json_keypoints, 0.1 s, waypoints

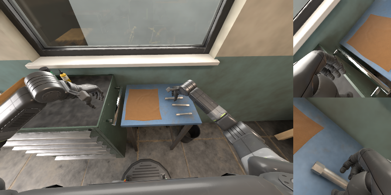R 557 -238 28, -1 0 -100, 100 0 -1, 23, tips 15 20 124, 15 73 125, 6 44 74, -10 40 67, -22 39 60. L 392 231 207, 0 0 -100, -94 33 0, 40, tips 15 -19 124, 21 -74 125, 4 -74 125, -12 -75 122, -27 -77 109. Base. Head -3 49. Camera 72 -3 599, 65 -3 -76, -5 -100 0
{"right": {"points": [558.1, -238.1, 147.8, 535.7, -238.5, 27.9, 578.9, -238.3, 27.7], "thumb": [15.3, 20.2, 124.2], "index": [15.5, 73.1, 125.3], "middle": [5.9, 43.6, 74.4], "ring": [-9.9, 40.1, 66.6], "little": [-21.5, 39.1, 59.9]}, "left": {"points": [391.2, 230.8, 326.6, 363.5, 240.7, 206.5, 419.7, 220.7, 206.7], "thumb": [15.3, -19.5, 123.9], "index": [21.0, -73.9, 125.4], "middle": [4.0, -74.4, 125.3], "ring": [-12.4, -74.9, 121.7], "little": [-27.4, -77.2, 109.3]}, "base": [0.0, 0.0, 0.000], "head": [-0.052, 0.851]}

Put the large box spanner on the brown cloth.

{"right": {"points": [557.9, -237.7, 141.1, 537.4, -238.0, 21.2, 577.3, -237.9, 21.0], "thumb": [15.2, 22.1, 124.2], "index": [15.4, 70.5, 125.3], "middle": [5.9, 43.6, 74.8], "ring": [-10.0, 40.1, 66.8], "little": [-21.6, 39.0, 59.6]}, "left": {"points": [391.3, 231.5, 326.0, 363.5, 241.4, 205.9, 419.8, 221.5, 206.1], "thumb": [15.4, -19.2, 123.9], "index": [20.9, -74.8, 125.2], "middle": [4.1, -74.3, 124.9], "ring": [-12.5, -74.7, 121.7], "little": [-27.4, -77.0, 109.3]}, "base": [-0.2, 0.0, -0.001], "head": [-0.040, 0.842]}
